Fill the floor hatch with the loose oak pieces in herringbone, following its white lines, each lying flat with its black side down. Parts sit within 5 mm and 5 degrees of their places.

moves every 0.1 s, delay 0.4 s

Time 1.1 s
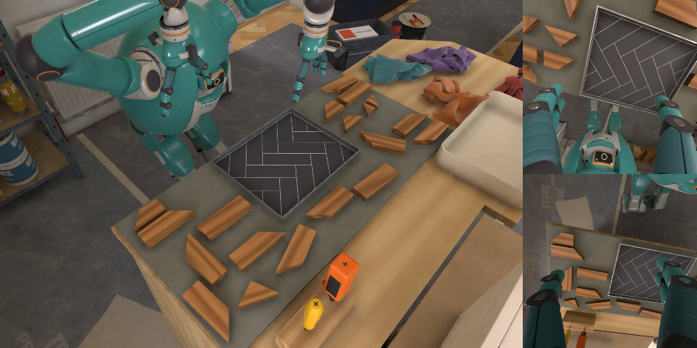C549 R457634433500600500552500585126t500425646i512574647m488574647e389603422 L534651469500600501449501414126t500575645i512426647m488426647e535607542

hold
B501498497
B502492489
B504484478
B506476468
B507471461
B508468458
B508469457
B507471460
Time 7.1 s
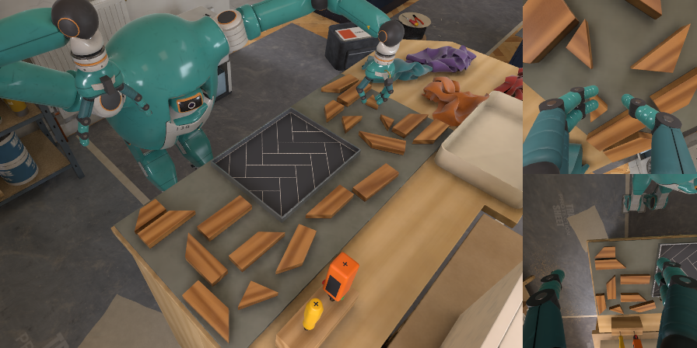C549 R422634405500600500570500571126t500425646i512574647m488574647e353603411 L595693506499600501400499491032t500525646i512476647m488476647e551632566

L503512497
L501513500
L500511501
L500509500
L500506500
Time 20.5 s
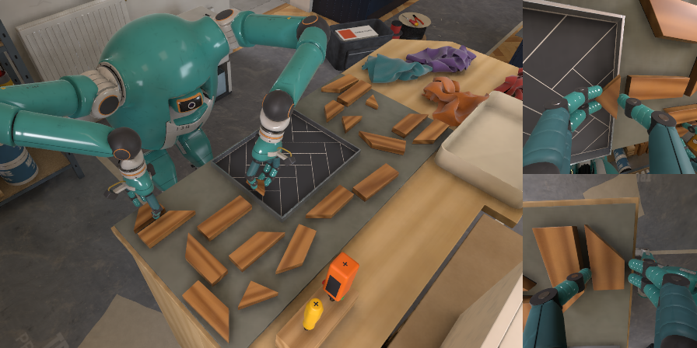C549 R426700397499600500428499569052t500465646i512534647m488534647e355620396 L500693414482597482432475431020t500519645i512481646m488481646e537628494

R501495499
R502493498
R502493497
R502495498
hold
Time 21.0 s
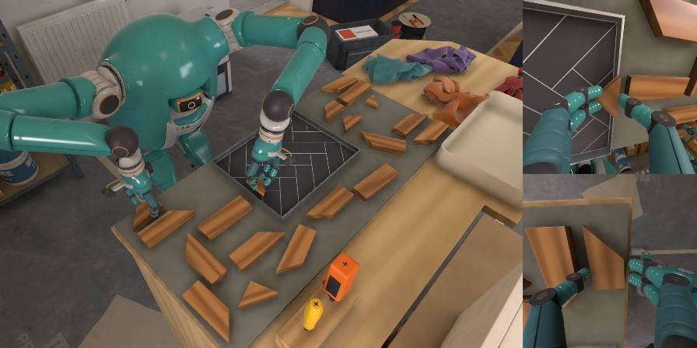C549 R425699399500600500428499569054t500464646i512534647m488534647e352625395 L500693414482597482432475431020t500519645i512481646m488481646e537628494

R500499500
hold
hold
hold
R500501501500499500500 L500505501
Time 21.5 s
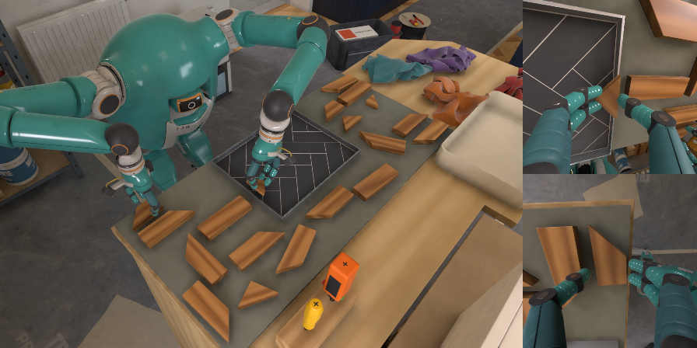C549 R426697398499600500428499569054t500464646i512534647m488534647e353623396 L500693414482597482432475431020t500519645i512481646m488481646e537628494

R499503501500498500500 L499510501
R499504501500497500500 L500511501
R499504500500497500500 L499508500
R500505500 L500506500
R500506500 L500506500
R500506500 L499505500
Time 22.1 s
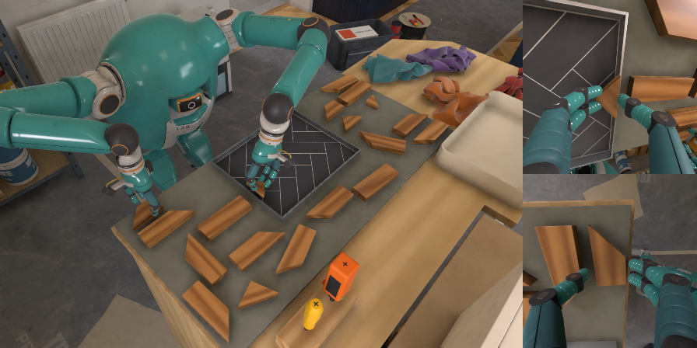C549 R426698398499600500426499568054t500464646i512534647m488534647e353623396 L500696415482597482432475431020t500519645i512481646m488481646e537629494

R500505500 L499504499
R500503500 L499502499
hold
hold
hold
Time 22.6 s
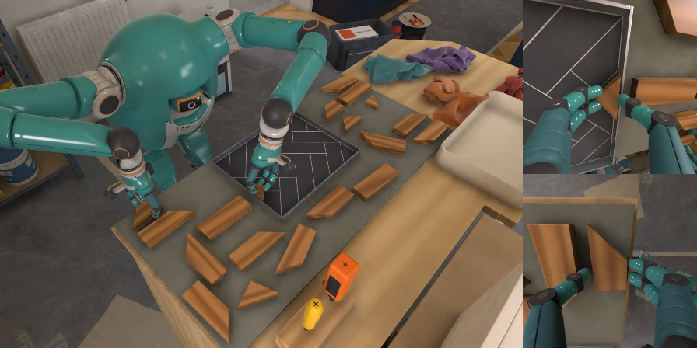C549 R426701398499600500425499566054t500464646i512534647m488534647e353623396 L500699414482597482432475431020t500519645i512481646m488481646e538631494

Rt500505500i500495500m500495500 Lt500494498i500505498m500505498
Lt500501500i500501500m500501500
Rt500505500i500495500m500495500 Lt500501500i500498500m500498500
Rt500501500i500498500m500498500 Lt500502500i500497500m500497500
Rt500505499i500496499m500496499 Lt500502500i500497500m500497500
Rt500511497i500492498m500492498 Li500498500m500498500
Rt500515496i500489497m500489497 Lt500502500m500499500
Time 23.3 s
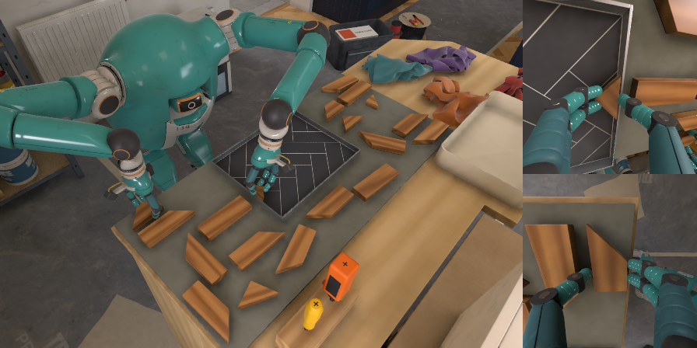C549 R426701398499600500425499566048t500467646i512532647m488532647e354622396 L500699414482597482432475431022t500519646i512481646m488481646e537631494

hold
Ri500489498m500489498 L499500499
L498500498
L497500497
L497499497
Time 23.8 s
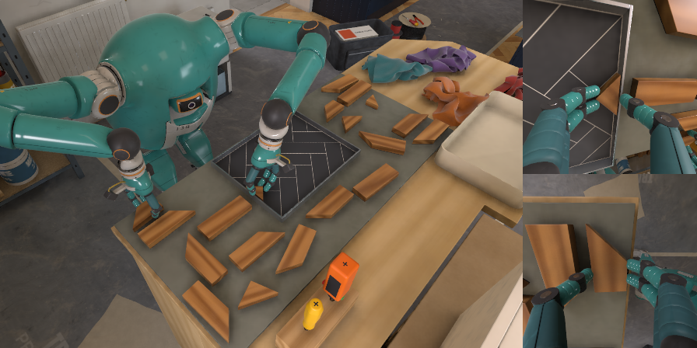C549 R426701398500600500425499566044t500469645i512530646m488530646e354622396 L500699414482597482432475431028t500523646i512478647m488478646e537631494

L498499498
hold
hold
L501494501t500508500i500492500m500492500
R500498500 L503486503t500512500i500486500m500486500
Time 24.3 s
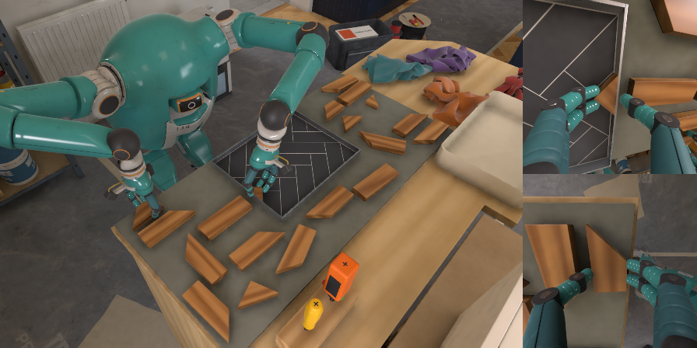C549 R426701398499600500425499566044t500469645i512530647m488530647e354622396 L499699413482597482432475431029t500523646i512477647m488477647e537631492

R500496500 L508479510500498500500
R500495500 L513476519500495499500i500494500m500494500
R500494500 L519483531501491499500
R500493500 L524493541502489499500t500501500e518485539
R500492501 L527498546502487499500
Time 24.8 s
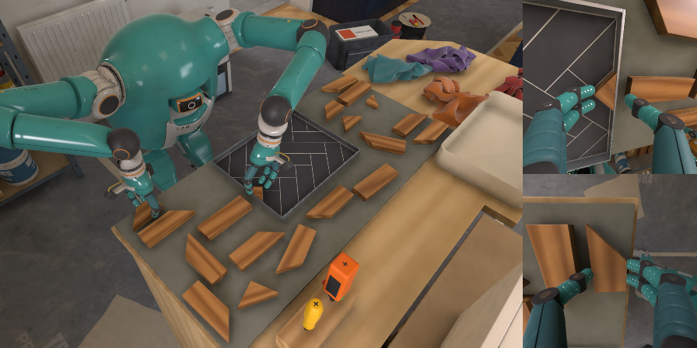C549 R426701398500600500425499566044t500469645i512530647m488530647e354622396 L500695414482597482433475430046t500532646i512468647m488468647e537630493

R500492501 L528499547503486499500
R500492500500499500500 L529500547503486499500
R500491500 L529500547503485498500
R499492500500499500500 L528500548503484498500e507494548
R500494500500499500500 L528500548503484499500e504496548
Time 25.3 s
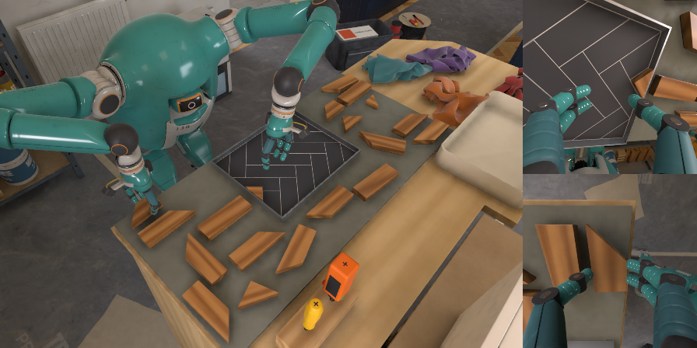C549 R426697398500600500425500566044t500469645i512530647m488530647e352624396 L512689434488597481447478418054t500535646i512465647m488465647e545622512

R499495500500499500500 L528500548504484500500e502499548
R499494500500498501500 L529500547504483500500
R499495500 L528500547504483499500
R498495500500499500500 L528501548504483499500
R498496499500499500500 L529501548504483500500
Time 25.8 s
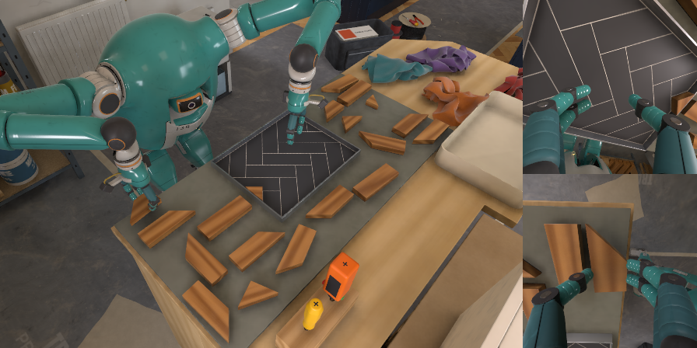C549 R426693398500600500424500565044t500469645i512530647m488530647e351626395 L527689460495598483473483405054t500535646i512465647m488465647e550620538

R497497499500499500500 L529500547504484500500
R497496500500499500500 L529500547504484500500
R496497500500498500500 L528500547503483500500
R496498500 L529500548503483500500
R496498500 L529500548504484501500
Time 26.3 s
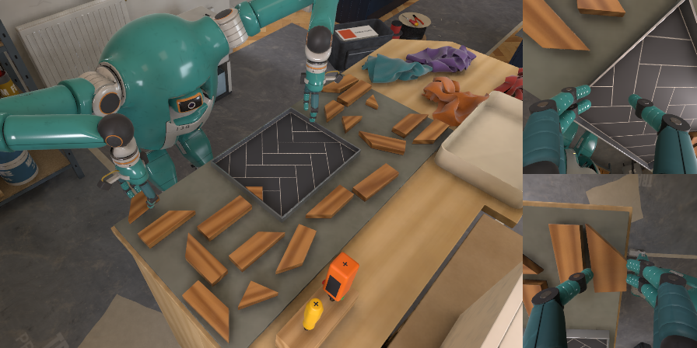C549 R425690398500600501422499563044t500469645i512530647m488530647e350629395 L543689486500599489504489401054t500535646i512465647m488465647e548623565

R495498499500499500500 L529500547504485501500
R495498499500498500500 L529500547503485501500
R494499499 L529500547503485501500e484510524
R494500500500499501500 L528500547503486501500
R494500500500498501500 L526503543502488500500
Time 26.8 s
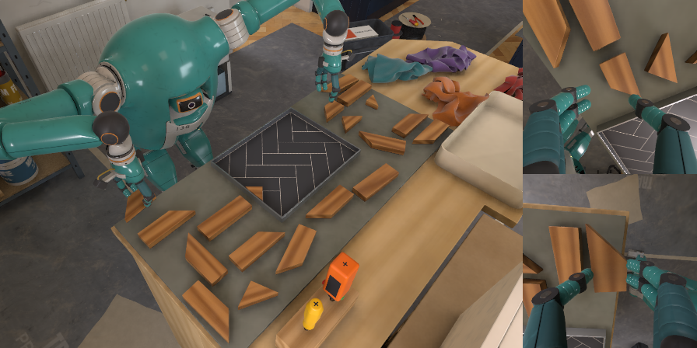C549 R423689398500600501421500561044t500469645i512530647m488530647e349636393 L558689513501600495535495406054t500535646i512465647m488465647e540629586

R495500500 L523507539502490500500
R496500500 L516508527502493501500
L510509516501495500500
R499500499 L505506507
hold
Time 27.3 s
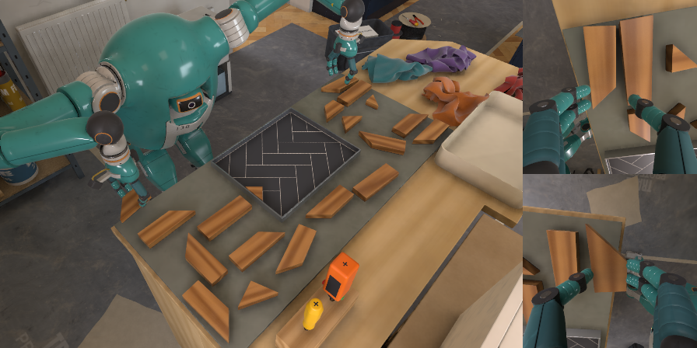C549 R420689397499600501419499558044t500469645i512530647m488530647e347644392 L573690538500600499557499418054t500535646i512465647m488465647e531633599

R500500500
hold
hold
Re502513496
Re505520494
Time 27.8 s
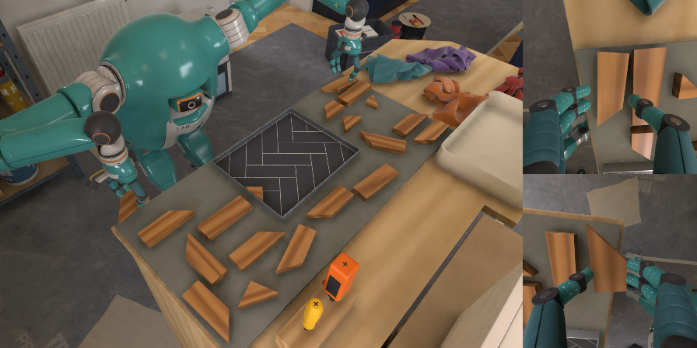C549 R419689397499600501419499558044t500469645i512530647m488530647e346646392 L576693544500600501562500422054t500535646i512465647m488465647e528634601

Re505520494
Re507522494
hold
hold
hold
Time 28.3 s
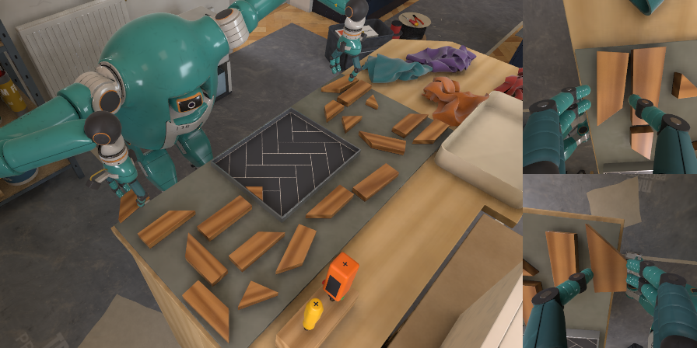C549 R419689397499600501419499558044t500469645i512530647m488530647e348650391 L576693544500600501562501422054t500535646i512465647m488465647e528634601

hold
R507500501500498500500e501482500
R514500502500497500500e505469499
R517499503500497501500e507458500
R517500502501498501500e511468498
R517499502501498500500e519499490
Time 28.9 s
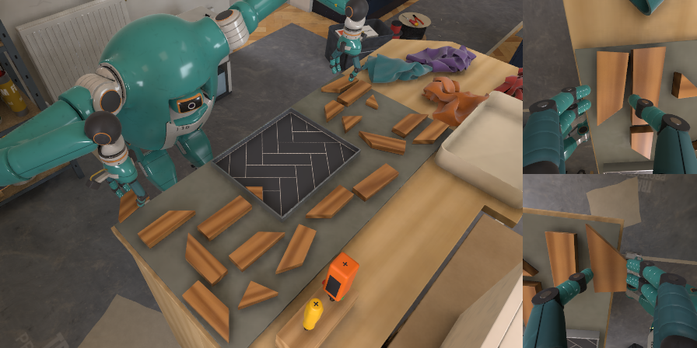C549 R419689397499600501419499558044t500469645i512530647m488530647e350656389 L576693544500600501562500422054t500535646i512465647m488465647e528635601

R519499502501497500500e527520483
R526501503501495501500e541529479
R538500505501493502500e556525478
R548500507502491503500e565514481
R552498507501489504500e566500487
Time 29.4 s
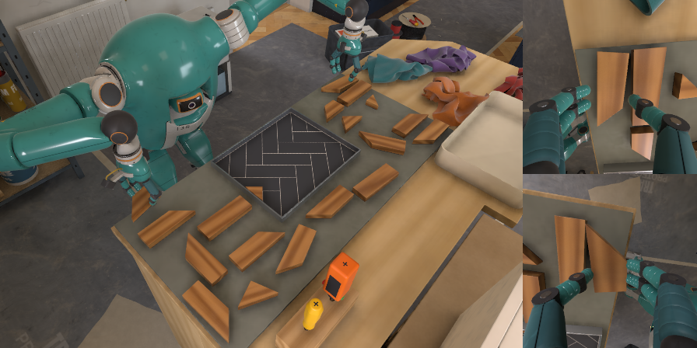C549 R427688399498600501416498555044t500469645i512530647m488530647e355643387 L576693544500600501562500422054t500535646i512465647m488465647e528634601

R552499508501489504500e562493493
R552499508501489504500e559485499
R552500507502488504500e557481504
R552500507501488504500e553478508
R552500508501489503500e553478513
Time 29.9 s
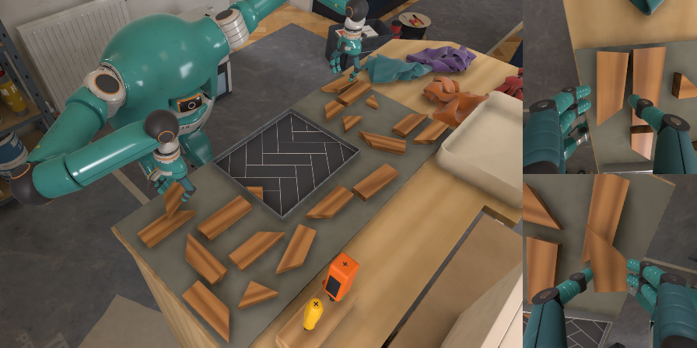C549 R448689401492600504410491542044t500469645i512530647m488530647e385652377 L576693544500600501562500422054t500535646i512465647m488465647e528634601

R552499508501489503500e552476518
R552500508501489503500e553474524
R552500508500490503500e553478529
R551501507500491503500e551484533
R547504507501491503500e547495534
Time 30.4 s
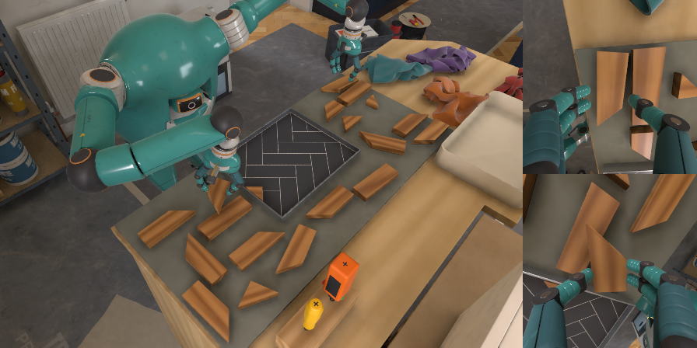C549 R476689406483598504404482521044t500469645i512530647m488530647e416642381 L576693544500600501562500422054t500535646i512465647m488465647e528634601

R539506506501493501500
R526510504500495501500
R514508502
R506505501
hold
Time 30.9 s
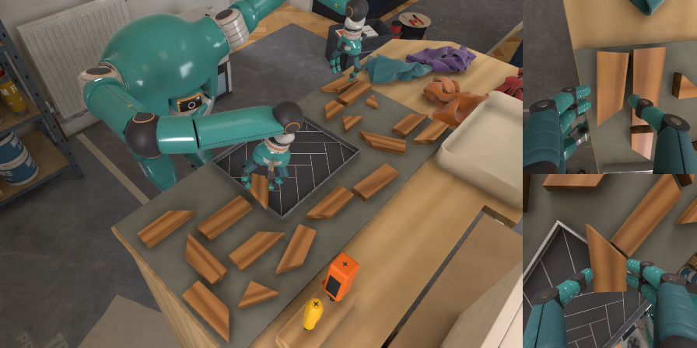C549 R503689409475597501403475503044t500469645i512530647m488530647e445633397 L577693544500600501562500422054t500535646i512465647m488465647e528634601

hold
hold
hold
L498504498
L495508496
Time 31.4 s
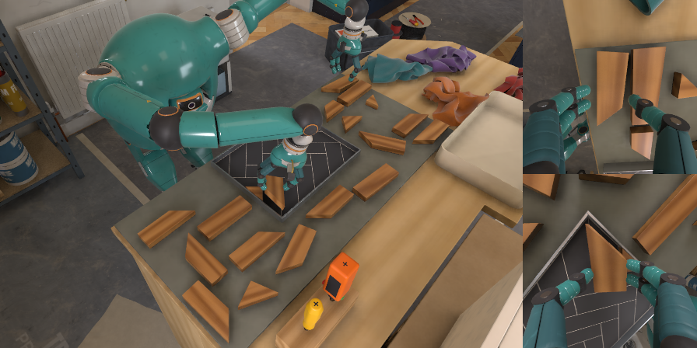C549 R511693410474597500403474499044t500469645i512530647m488530647e452636404 L576693544500600501562500421054t500535646i512465647m488465647e528634601

L492511495501500501500
L491513494
L493513495
L497511498
L500508500
L500506501
